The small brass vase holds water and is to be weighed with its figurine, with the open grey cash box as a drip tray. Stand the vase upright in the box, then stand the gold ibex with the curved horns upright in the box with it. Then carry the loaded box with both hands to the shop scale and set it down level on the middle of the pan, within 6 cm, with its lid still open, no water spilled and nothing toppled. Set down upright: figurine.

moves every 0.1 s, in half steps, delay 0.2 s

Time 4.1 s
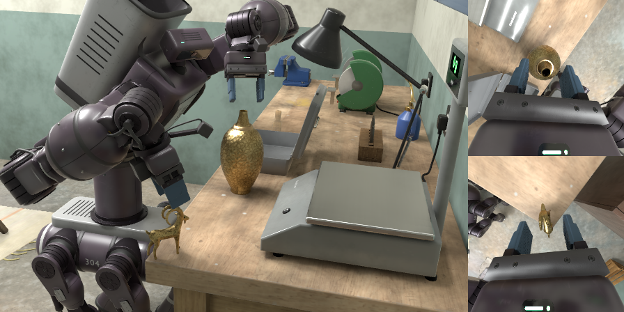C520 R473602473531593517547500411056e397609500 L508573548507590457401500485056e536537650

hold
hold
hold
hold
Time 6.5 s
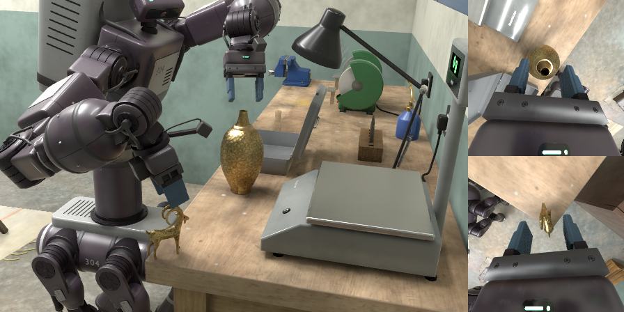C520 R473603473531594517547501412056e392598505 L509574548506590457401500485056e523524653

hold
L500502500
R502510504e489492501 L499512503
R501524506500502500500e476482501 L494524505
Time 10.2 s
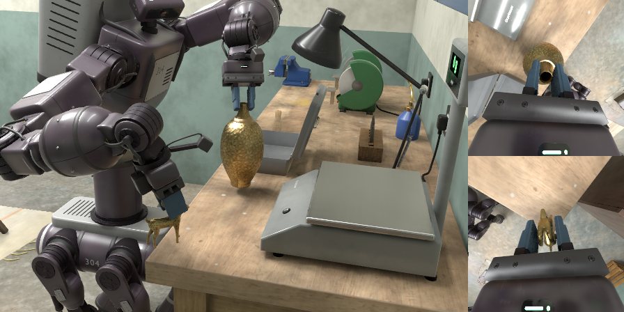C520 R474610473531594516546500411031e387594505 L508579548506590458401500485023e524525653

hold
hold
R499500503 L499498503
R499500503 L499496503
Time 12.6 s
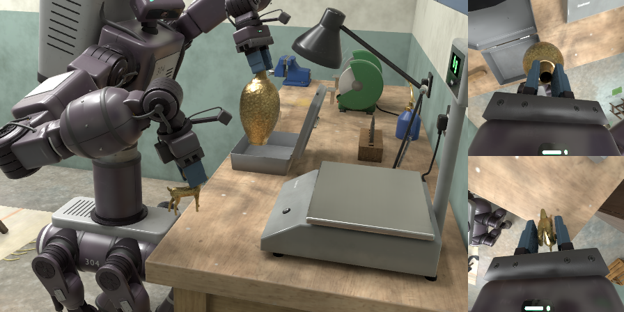C520 R484602494532594514539500408031e390592503 L522561585535590474441500419023e522500682

R524494557500506500500 L525500563500460500500
R526492561500506500500 L525504563500460500500e494484532
R530494568502506499500 L526506565500458500500e495486534
R535492574502508499500 L525508563500460500500e495488530
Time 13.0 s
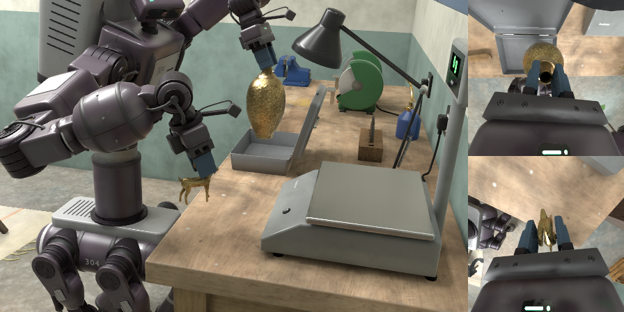C520 R489601507533594512536500407031e394591502 L528562599541590487470500405023e521497689

R539496586500508500500 L524518562500462500500e502496530
R545492594500510500500 L523524560500464500500e502498526
R544494601500510500500 L515538548501472502500e506506513
R546494600502512499500e578476486 L513544534500478500500
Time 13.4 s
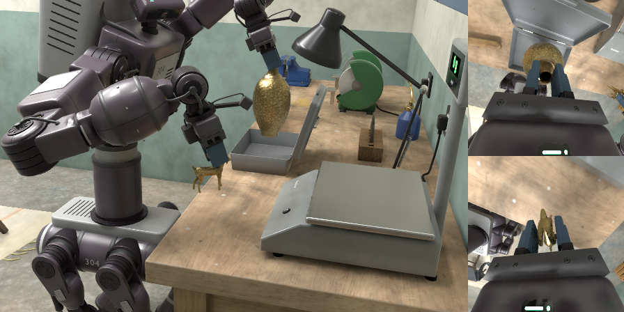C520 R496600521533594510531500405031e403587499 L532565610543590497494499400023e521495695

R543494599502510499500e587484490 L507554519500486500500
R540494594502510499500e592494496 L503556510500492500500
R533492575500508500500 L499548503
R522496554500506500500 L496538500
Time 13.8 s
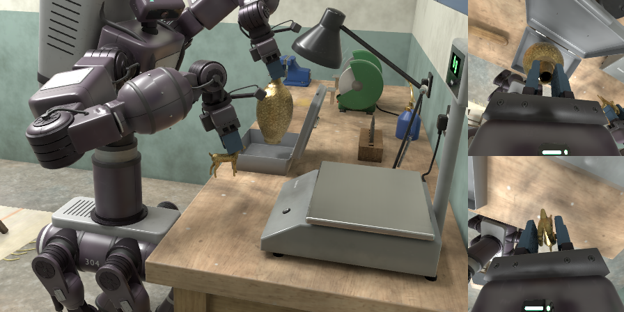C520 R505599541534594508523500403031e419583497 L535575617543590503508499400023e524498694

R513496534500504500500 L497524499
R508498521502504499500 L498516501
R505496511 L498506501
hold
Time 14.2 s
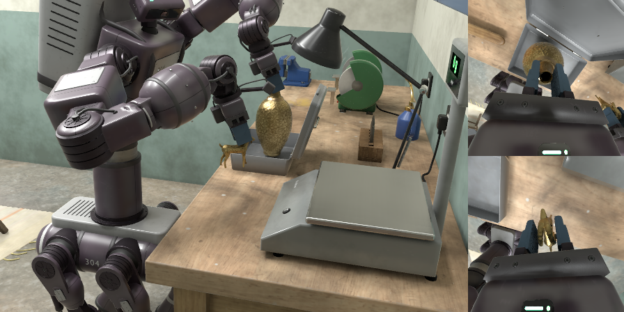C520 R509599551535594506519500402031e429584498 L535583617543590503509499400023e525501692

hold
hold
hold
L501504502500500500521
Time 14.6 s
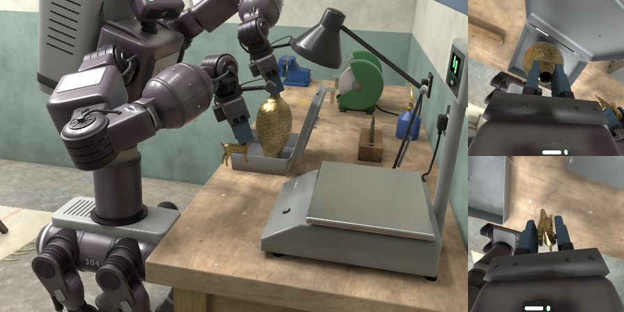C520 R510599552535593507518500402031e429585498 L535583617543590503508499400023e525501692

R499498503 L501498502
R504498516 L501480502
R512496532 L500454500
R522490556 L499422498
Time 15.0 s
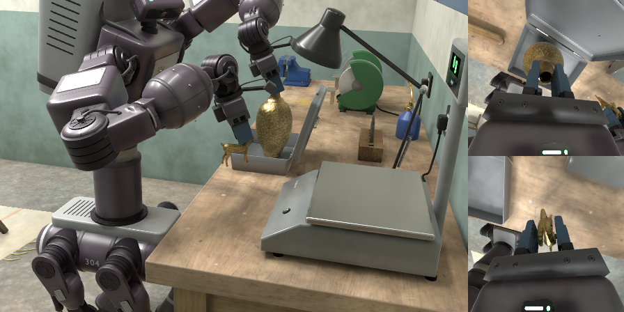C520 R510599553535594507518500402031e430585498 L535582617543590503508500400043e525501693

R529488575 L501408502
R535482583 L521432523e484476544
R537480582e607504534 L540480554499500498481
R531482585e601482532 L546532573497506490500
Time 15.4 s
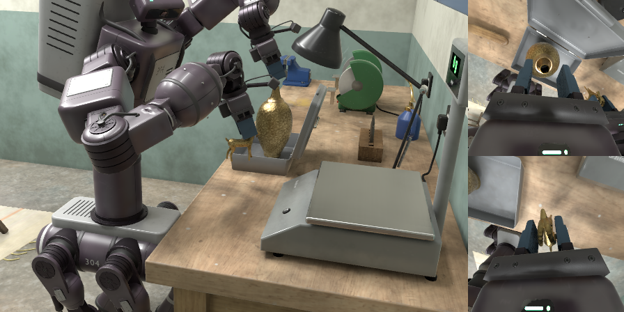C520 R514597564535593506518500402031e447588502 L535567617543590503508499400044e522495699

R524490588501502502500e595474533 L537566578495514480500
R515496580e581488536 L509576567489522470500e506512553
R510504569e564496535 L480574555486526462500e502506535
R505518554e543492523 L463576541483528462500e514520515
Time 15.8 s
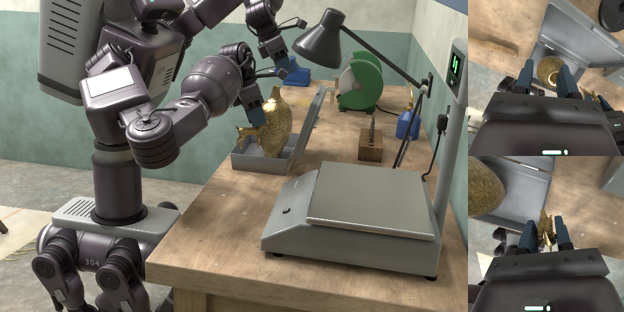C520 R520595581534594506517500402031e466585509 L543575631551586498502496400027e524498712

R505534542e527496518 L463582532481526462500e535548498
R505550531 L469592522480522470500e552574478
R503562519 L477600512485516479500e560592463
R500566504 L487598502491510487500
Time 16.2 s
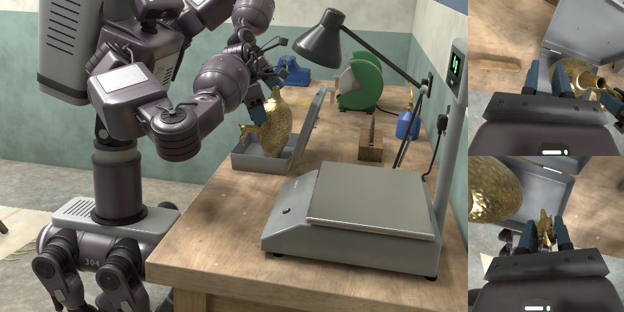C520 R522601592534594506517500401031e473586514 L536593640570567476480486403025e530506712

R499558498 L496582500
R497542499 L500558500498502496500
R498526501 L500534500499500498500
R500514500 L500520500
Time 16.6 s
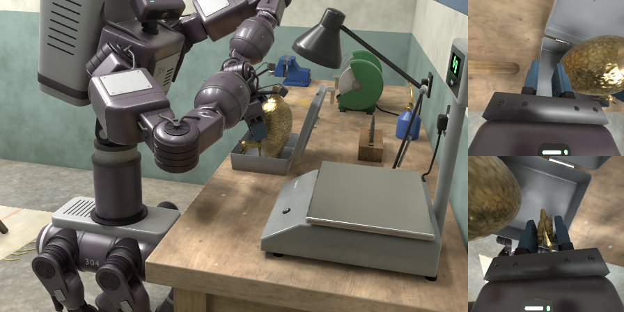C520 R522613593535594506517500402031e470593514 L535609640573561470475483405025e539523706

R500506500
hold
hold
hold
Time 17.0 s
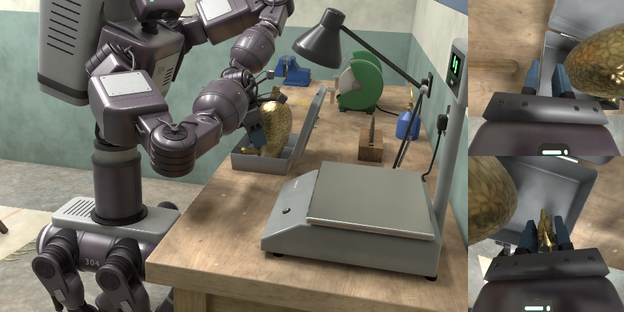C520 R522615593535594506517500401031e469594514 L535612640573561470475483405025e540526705

R500498500
hold
hold
hold
R500500500500500500513
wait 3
